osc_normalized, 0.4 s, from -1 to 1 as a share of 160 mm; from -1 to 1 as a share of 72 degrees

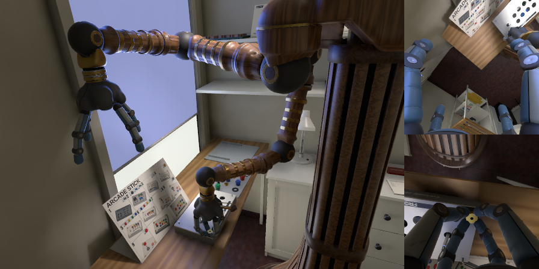R 362 226 920, 0 0 -100, 56 83 0, 20, tips 0 -19 178, 20 -1 178, 1 20 178, -19 0 178. L 526 488 1449, 0 0 -100, 0 -100 0, 195, tips 0 110 179, 110 0 179, 0 -110 179, -110 0 179. Base. Camera -27 914 1722, 45 -80 -39, -88 -47 -7

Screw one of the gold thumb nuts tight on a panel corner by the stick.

[0.004, -0.003, -0.001, -0.002, -0.004, -0.591, 0.96, 0.000, 0.000, 0.000, 0.000, 0.000, 0.000, 0.000, 0.000, 0.000, -0.008, -0.007, 0.002, 0.000, 0.000, 0.000, 0.000, 0.000, 0.000, -1.00, 0.000, 0.000, 0.000, 0.000, 0.000, 0.000, 0.000, 0.000, 0.000, 0.000, 0.000, 0.000, 0.000, 0.000, 0.000]
